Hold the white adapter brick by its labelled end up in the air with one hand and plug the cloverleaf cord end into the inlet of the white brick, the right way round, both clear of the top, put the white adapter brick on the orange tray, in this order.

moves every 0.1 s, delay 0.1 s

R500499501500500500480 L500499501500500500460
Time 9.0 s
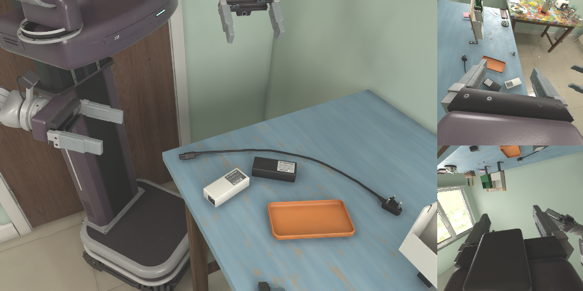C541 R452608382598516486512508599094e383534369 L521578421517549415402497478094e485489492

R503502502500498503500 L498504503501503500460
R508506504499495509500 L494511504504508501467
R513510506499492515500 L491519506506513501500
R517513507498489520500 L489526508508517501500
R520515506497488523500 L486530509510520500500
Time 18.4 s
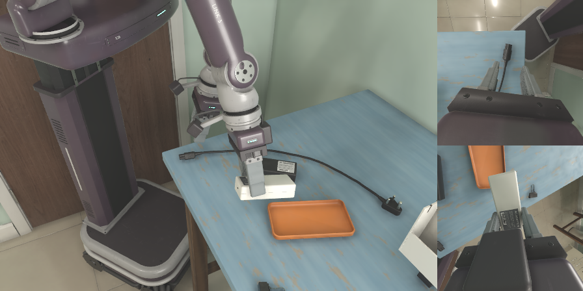C541 R519631366519594471527467410047e475517399 L487649428475597493475500597046e492528451

R500497499499495500500 L499499500
hold
hold
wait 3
R500498502
hold
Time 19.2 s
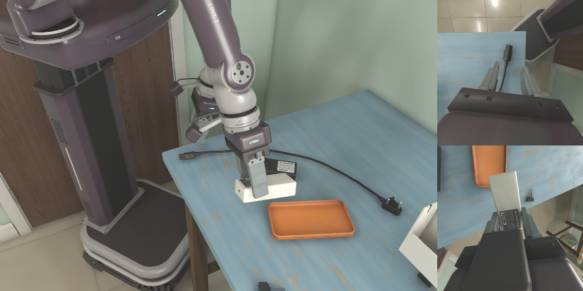C541 R519631365521594472533466412047e475516398 L487649428475597493475500597046e492528451

hold
R499498502
hold
L499501501
L498508499
L496517497
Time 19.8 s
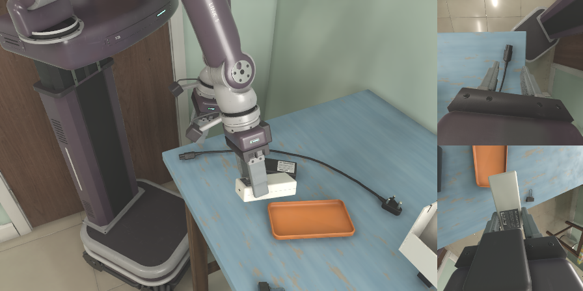C541 R519630365521594472533466412047e475516398 L487651427475597493475500597046e492529450

L494526496500501500500
L493531495
L494526497500500500500
L495517499
L497508500
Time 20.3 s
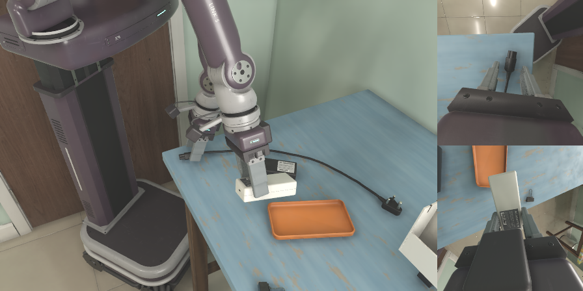C541 R519630365521594472533466412047e475516398 L484664425474597495476499597046e490542447

hold
hold
hold
hold
L500499501500500500460
L500499501500500500460
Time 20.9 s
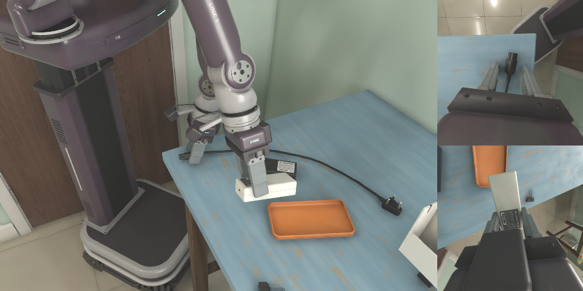C541 R519630365521594472533466412047e475516398 L484665425475597494476500597040e490543447

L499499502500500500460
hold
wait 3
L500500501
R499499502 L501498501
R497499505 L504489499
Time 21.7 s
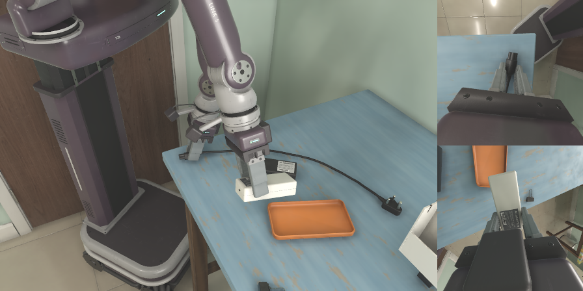C541 R519631365521594472533466412047e475516398 L484665425474597494476499597021e490543447

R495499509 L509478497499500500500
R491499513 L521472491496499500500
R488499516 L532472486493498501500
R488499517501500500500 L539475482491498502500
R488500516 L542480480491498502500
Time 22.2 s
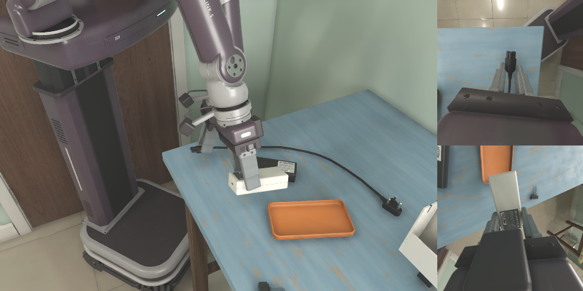C541 R515631372521594472533466412047e471516403 L497651419474595484474508596014e498534452

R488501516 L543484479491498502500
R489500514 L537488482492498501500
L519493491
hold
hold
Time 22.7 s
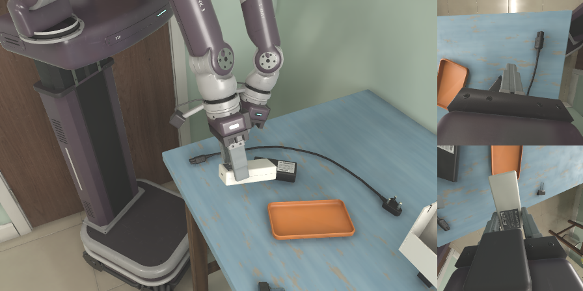C541 R511631376521594472533467412047e468515406 L512646412472593474471517594000e505535456

L493502505502499499540
L486504509504498499540
L479505513506497498533
L475506516507495498500
L474507516507495498500
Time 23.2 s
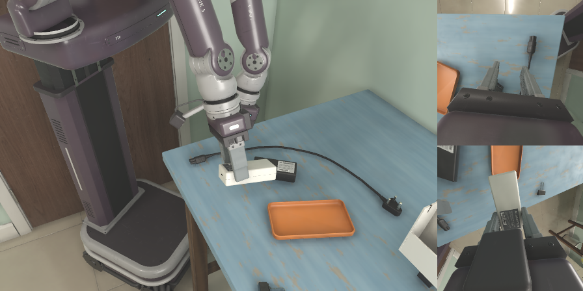C541 R511631376521594472533467412047e468515406 L504649416476595481467511594046e501532454

L473509517508496498500
L476512514508496498500
L480517511507496498500
L486523506504498499500
L491526501
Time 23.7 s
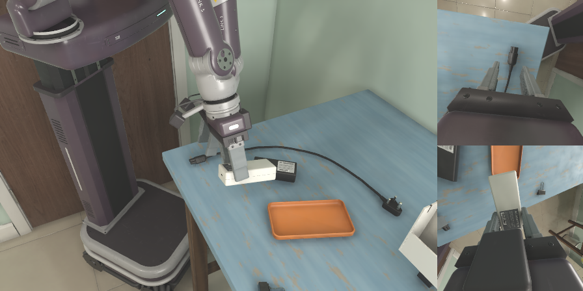C541 R511631376521594472533467412047e468515406 L493658422480597491460500592046e494537448

L495521499500500500500
L496514500
R499498502
L499501501
hold
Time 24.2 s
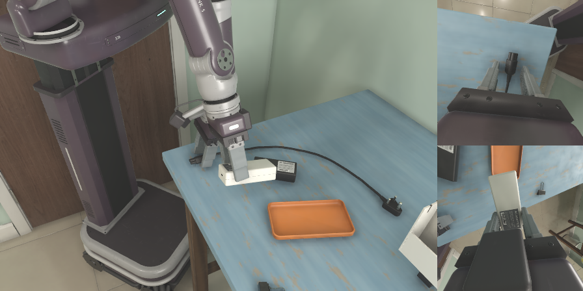C541 R511631376521594472533467412047e468515406 L491665422479597491460500592046e493543447

hold
L500499501500500500460
L500499501500500500460
L499499502500500500475
hold
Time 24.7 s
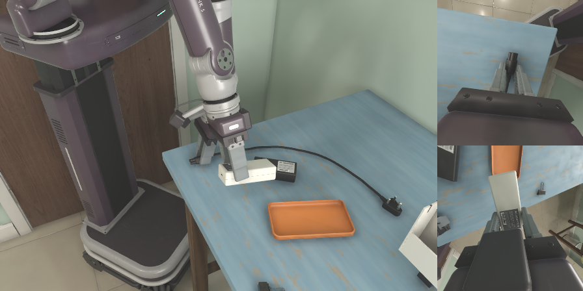C541 R511631376521594472533467412047e468515406 L491665422479597491460500592021e493543447

L500499501
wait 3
L501498501
L508490502
L517481502499500500500
L529475498496501500500
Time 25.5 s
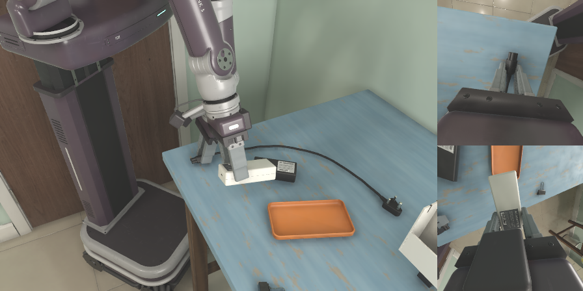C541 R511631376521594472533467412047e468515406 L494662422479597491460500592021e495540448

L539472493493501500500
L544473487491501500500
L545476482491502500500
L545480478491502500500
L544483474490502500500
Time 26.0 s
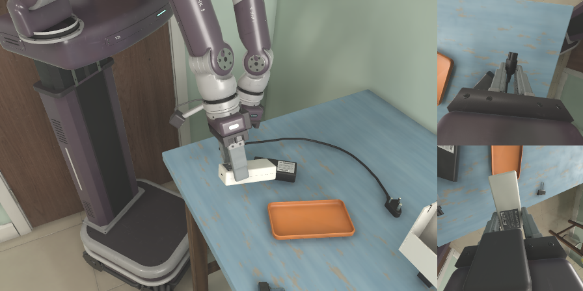C541 R511631376521594472533467412047e468515406 L516649415479595478463513592021e507535456

L543484469490502500500
L540485466490501500500
L534485460490501500500
L527485457490501500500
L513488463492501500500
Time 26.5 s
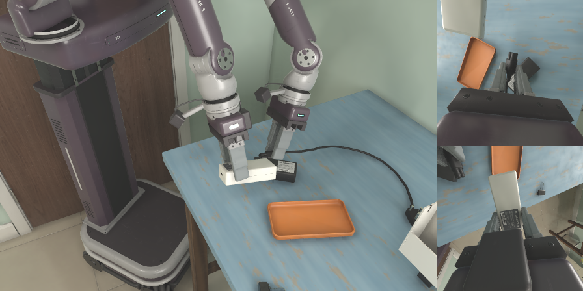C541 R511631376521594472533467412047e468515406 L538640397477590463466528590021e514547457

L501491473494501500500
L496494485
L497497496498500500500
hold
hold
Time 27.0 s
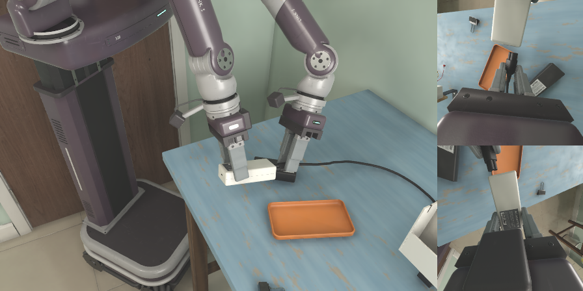C541 R511631376521594472533467412047e468515406 L539637387476587457467534588021e513551455

hold
hold
hold
hold
L499499501
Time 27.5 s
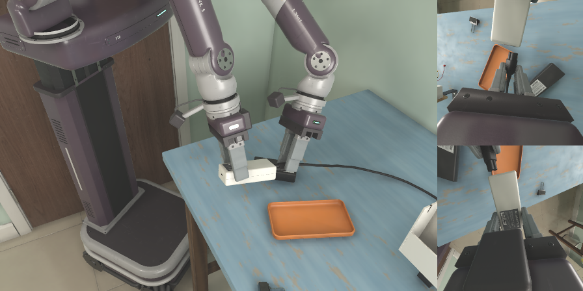C541 R511631376521594472533467412047e468515406 L539637387476587457467534588021e513551455

hold
hold
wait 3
L499498501
L500497500499500499500
L501495499
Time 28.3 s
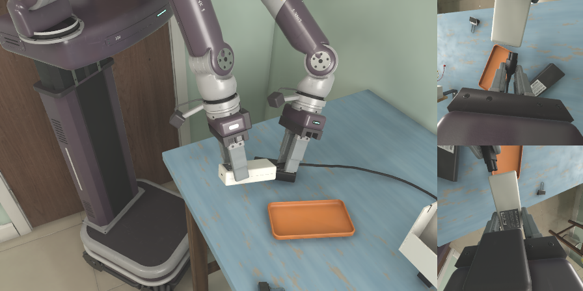C541 R511631376521594472533467412047e468515406 L539637387476587457467534588021e513551455

L500495499500500499500
L500495499500500498500
L500495499
L499496499
L497497500
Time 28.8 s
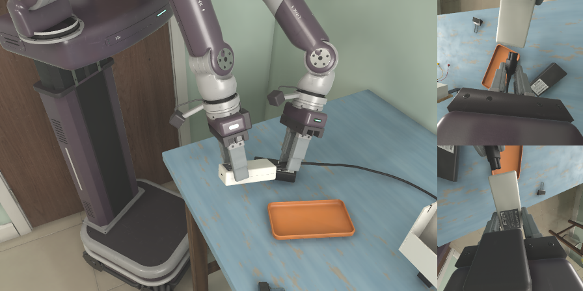C541 R511631376521594472533467412047e468515406 L540635386478587457467535588021e512550455

L495498500
L494498500
L494498500
L494498500
L494498500
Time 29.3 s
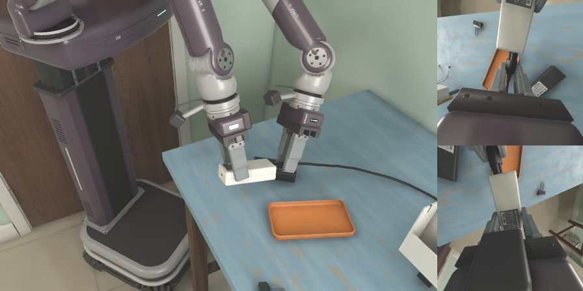C541 R511631376521594472533467412047e468515406 L537635385478587457467535588021e511548454

L494498500
L494498500
L494498499
L493497499
L492497499
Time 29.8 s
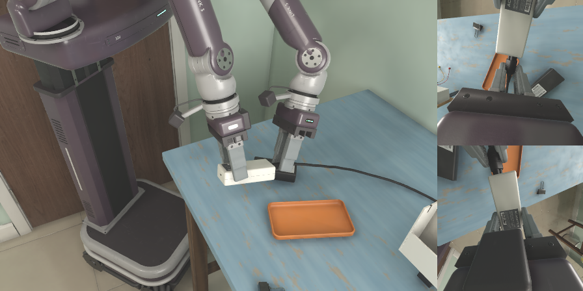C541 R510631376520594472533467412047e468515406 L535635384479588457467535588021e510546453

L492497499
L491497499
L490497498
L489497498
L488497498
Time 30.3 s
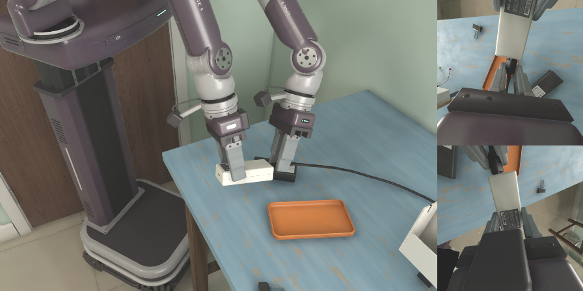C541 R509631376519594472533467412047e468515406 L534634384480588457467535588021e509544453

L488496497
L488496497
L487497497
R499498501500500500500 L500499501500500500500
L501498502499501502500
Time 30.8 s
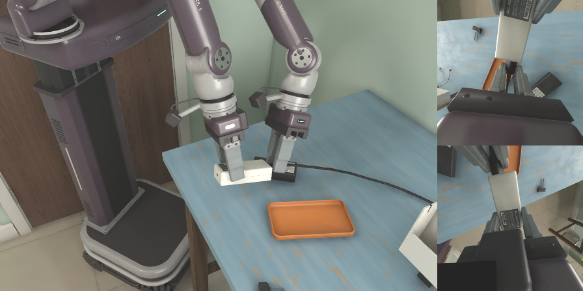C541 R509631376519594472533467412047e468514406 L532634383481588457468535588021e508543452

R500500502
hold
R499499501
hold
hold
L501498502500501501500
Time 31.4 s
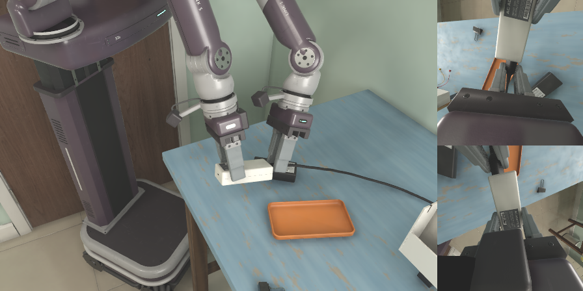C541 R509631376519594472533467412047e468515406 L532634383479588457467535588021e508544453

L502499502
L502499502
hold
hold
L499499501
hold
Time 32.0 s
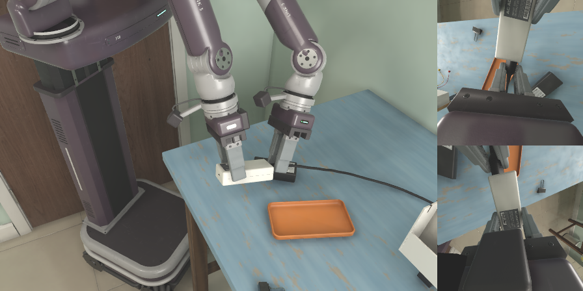C541 R509631376520594472533467412047e468515406 L533634383478588457468535588021e509545453

hold
hold
L499499501
hold
hold
hold
L500499502500500500525
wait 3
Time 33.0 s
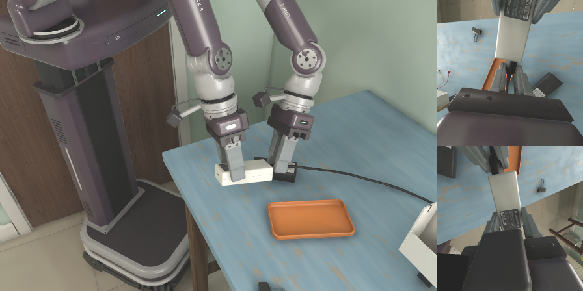C541 R509631376519594472533467412047e468515406 L532635383478588457468535588021e509546453

hold
hold
hold
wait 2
L501493504
L505485508
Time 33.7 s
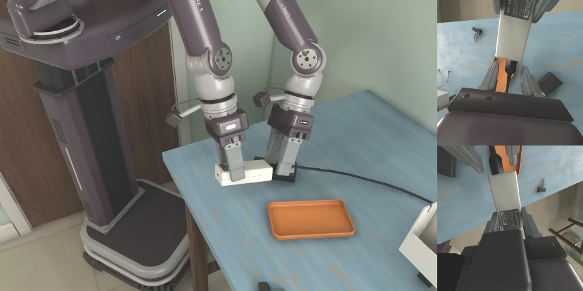C541 R509631376519594472533467412047e468515406 L533634383478588457468535588046e509545453

L510476513
L513470516
R507499501502502499500 L517469517500500500500
R520500499505504498500 L522471516
R529504497508505498500 L521478513500500500500
